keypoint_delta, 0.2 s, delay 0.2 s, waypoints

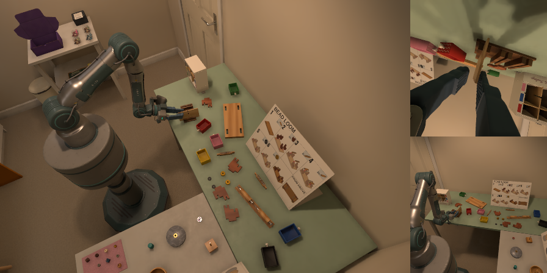R -251 1085 929, 89 41 20, -22 1 97, 21. Base. Camera 1164, -8 82 56, 100 10 0

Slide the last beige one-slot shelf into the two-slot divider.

R503510496499503502498502501 B500500500
